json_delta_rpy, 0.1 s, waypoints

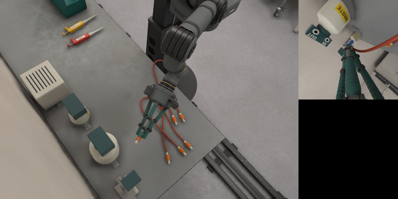R 337 -568 153, 34 -87 -36, -11 34 -93, 17. Base. Camera 533 -759 1064, -29 31 -91, 63 77 6

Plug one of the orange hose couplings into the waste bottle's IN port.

{"arm": {"position": {"x": -37.8, "y": -18.5, "z": 31.3}, "rotation": {"roll": 0.4, "pitch": -0.8, "yaw": -15.9}, "grip": 0.00}, "base": {"forward": 0.1, "left": 0.0, "turn_left": 0.0}}
